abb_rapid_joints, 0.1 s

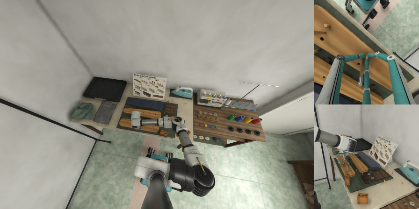R joints 62 -13 -102 86 64 -82 0, 353 287 851, -1 2 -100, -23 97 2, 4, tips 0 -8 198, 8 5 199, -8 5 199. Torso joints 486. Base. Camera 41 15 1994, 48 11 -87, 23 -97 0
MoveAbsJ [62.4,-13.3,-102.0,85.6,63.7,-82.1,0.0], vmax, fine, tool0;
g_MoveTo 4.4;
Set_thumb [0.0,-7.6,198.4];
Set_index [7.6,4.8,199.0];
Set_middle [-7.7,5.0,199.0];
Set_torso [485.6];
Set_base [0.0,0.0,0.0];

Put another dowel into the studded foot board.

MoveAbsJ [62.4,-13.3,-102.1,85.5,63.7,-82.1,-0.1], vmax, fine, tool0;
g_MoveTo 4.5;
Set_thumb [0.0,2.4,195.4];
Set_index [-10.4,-5.2,191.0];
Set_middle [9.6,-5.0,191.1];
Set_base [0.0,0.1,0.0];
